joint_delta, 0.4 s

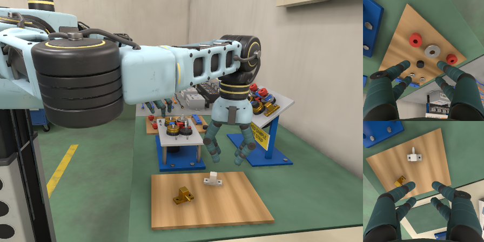R joints 81 58 -78 97 86 -94 59, 496 -289 136, 1 1 -100, 94 -35 0, 31, tips 19 -23 131, 19 24 131, -19 23 131, -19 -23 131. L joints 80 63 -96 138 55 -92 24, 386 233 77, 31 23 -92, -60 80 0, 50, tips 18 33 131, 19 -33 131, -19 -33 131, -19 33 131. Torso joints 726. Base. Camera 308 -759 392, 16 93 -34, 99 -16 3

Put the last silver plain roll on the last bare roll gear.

R500499500500499500500499t500499500i500500501m500500500r500500500 L471536468516426518505501t500500500i500500500m500500500r500500500 B500500500
